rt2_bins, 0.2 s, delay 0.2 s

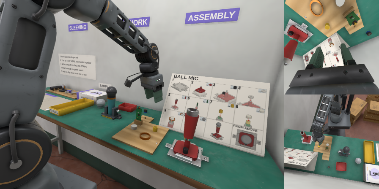R 479 -175 170, 22 -18 -96, 62 79 -1, 51. Base. Camera -63 -305 319, 92 31 -25, 34 -94 7

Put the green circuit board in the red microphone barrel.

0 136 147 119 129 129 163 118 128 128 128
